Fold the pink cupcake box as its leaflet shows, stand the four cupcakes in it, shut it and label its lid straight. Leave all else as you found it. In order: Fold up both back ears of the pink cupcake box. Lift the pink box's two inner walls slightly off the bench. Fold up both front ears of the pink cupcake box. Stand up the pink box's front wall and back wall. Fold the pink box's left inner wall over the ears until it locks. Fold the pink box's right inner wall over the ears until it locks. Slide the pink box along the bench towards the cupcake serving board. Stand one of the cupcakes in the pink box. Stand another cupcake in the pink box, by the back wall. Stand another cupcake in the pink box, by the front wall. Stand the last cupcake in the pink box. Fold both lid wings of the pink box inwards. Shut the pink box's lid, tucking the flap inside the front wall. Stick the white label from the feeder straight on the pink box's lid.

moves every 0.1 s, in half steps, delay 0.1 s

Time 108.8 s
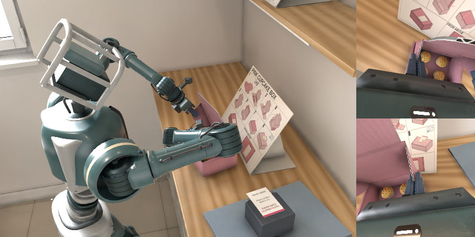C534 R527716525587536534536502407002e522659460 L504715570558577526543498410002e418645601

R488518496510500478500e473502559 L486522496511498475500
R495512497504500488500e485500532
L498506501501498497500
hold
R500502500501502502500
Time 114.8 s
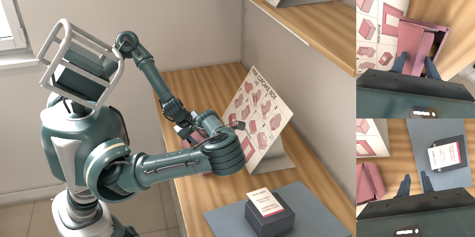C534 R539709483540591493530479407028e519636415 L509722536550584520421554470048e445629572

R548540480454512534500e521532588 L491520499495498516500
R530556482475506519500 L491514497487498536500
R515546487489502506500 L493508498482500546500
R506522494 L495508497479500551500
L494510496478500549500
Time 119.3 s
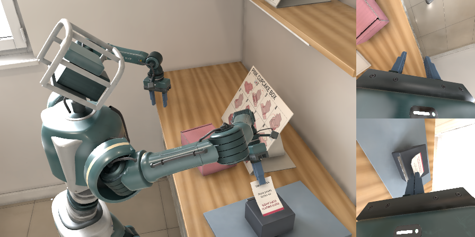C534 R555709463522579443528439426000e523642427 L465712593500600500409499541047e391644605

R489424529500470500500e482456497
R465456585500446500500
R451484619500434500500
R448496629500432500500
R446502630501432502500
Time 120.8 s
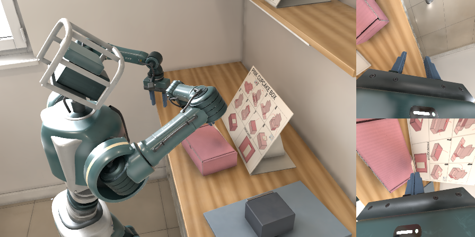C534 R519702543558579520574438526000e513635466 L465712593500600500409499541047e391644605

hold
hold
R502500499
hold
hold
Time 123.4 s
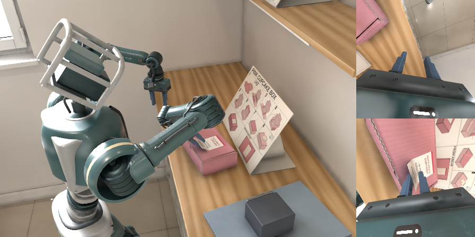C534 R509725541557579522574438528021e512645473 L465712593500600500409499541047e391644605

hold
R497492499
R495480497
R491468497497500503500
R486460496495500510500
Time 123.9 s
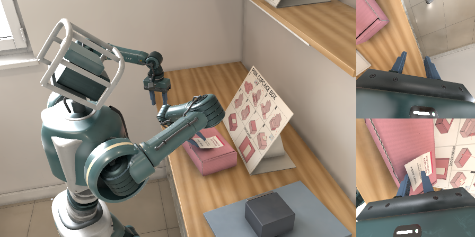C534 R509724541557579523574439528028e512644473 L465712593500600500409499541047e391644605

R497464503490500527500
R520478516480500547500
R534492527476500561500
R535504529477500564500
R532510525477500563500
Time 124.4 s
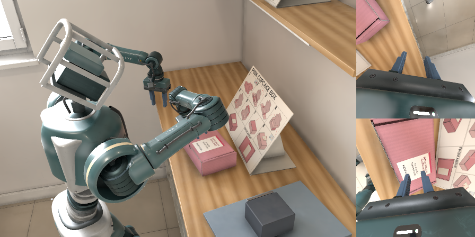C534 R512716544525596509590473535028e516648469 L465712593500600500409499541047e391644605

R520508516485500543500
R507504508496500518500
hold
hold
hold
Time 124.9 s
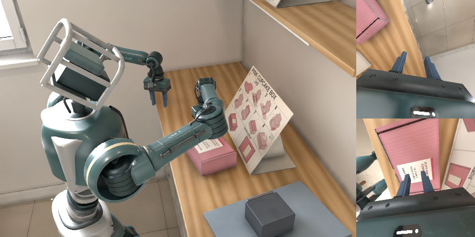C534 R515718547499600500593501536028e515655472 L465711593500600500409499541047e391644605

R500522500
R496544499
R496552499500502500500
R498544501
R500534500
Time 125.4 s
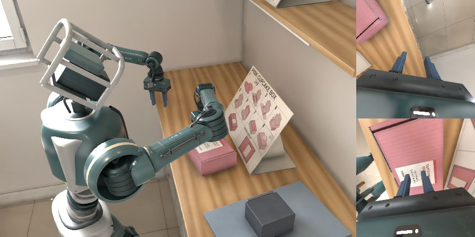C534 R515726547500600500594500535028e516659473 L465712593500600500409499541047e391644605

R500522500
R501500497
R504488492
R511486475
R513494462
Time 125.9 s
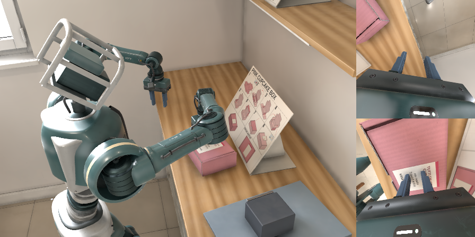C534 R515728546500600500594500535028e516660472 L465712593500600500409499541047e391644605

R511508471
R504514488
R499480490498496501500
R496436476498490501500
R492428437500476500500
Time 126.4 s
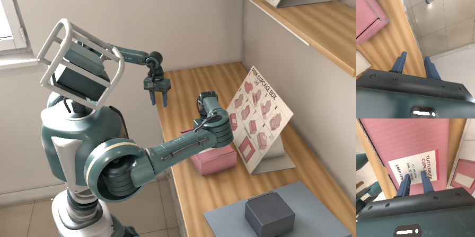C534 R517728540500600500593500536028e519659467 L465712593500600500409499541047e391644605

R485452398500462500500
R482470375500454500500
R481476373500450500500e518478378
R479478372499450503500e508482379
R479480374499452503500
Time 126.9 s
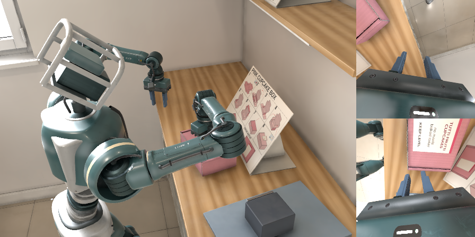C534 R513715516501600501577499564028e525650442 L465712593500600500409499541047e391644605

R481482386498456501500
R483484398498460501500
R486486414498466501500
R489490430499474503500
R494494458498484501500
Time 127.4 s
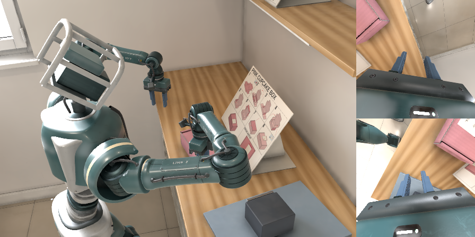C534 R509710487500600501547499588028e523650413 L465712593500600500409500541047e391644605

hold
hold
hold
R500502500500500500540 L500500500500500500540
R499500498500500500540 L500500500500500500540
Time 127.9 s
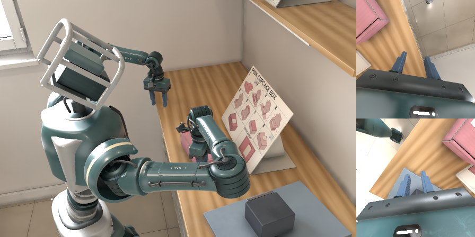C534 R508709482500600500541500591028e522650408 L465712593500600500409499541047e391644605

R500500500500500500540 L500500500500500500540
R500500500500500500540 L500500500500500500540
R500500500500500500540 L500500500500500500539
R500500500500500500540
R500500500500500500540
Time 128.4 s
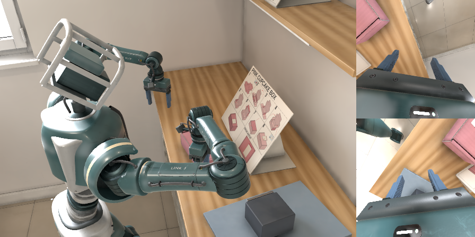C534 R508709482500600500541500591067e522651408 L465712593500600500409499541089e391644605

R500500500500500500534
hold
hold
hold
hold
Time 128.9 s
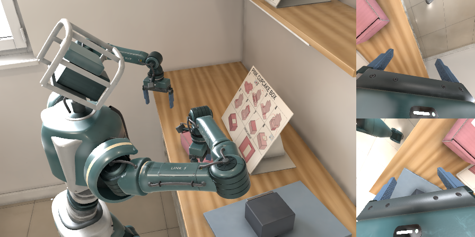C534 R508709482500600500541500591110e522651408 L465712593500600500409499541110e391644605

hold
hold
hold
hold
hold
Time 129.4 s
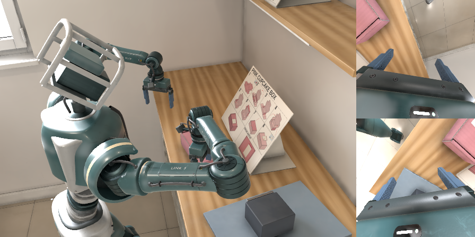C534 R508709482500600500541500591110e522651408 L465712593500600500409499541110e391644605

hold
hold
hold
hold
hold
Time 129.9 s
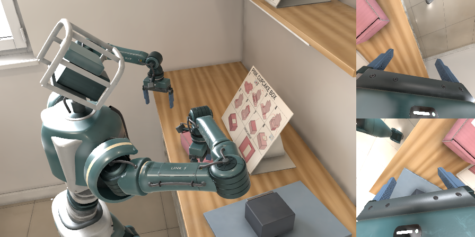C534 R508709482500600500541500591110e522651408 L465712593500600500409499541110e391644605

done
